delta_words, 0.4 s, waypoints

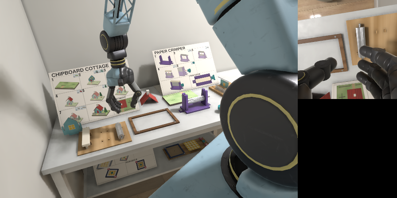R -141 370 720, 0 100 0, -99 0 -10, 42, tips 0 -33 176, 30 32 178, 0 32 178, -30 31 178. Camera 513, -4 44 90, 100 10 0

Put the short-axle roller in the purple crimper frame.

R left 42 down 54 near 20 ccw 10 open 1t500500500i500500500m500500500r500500500
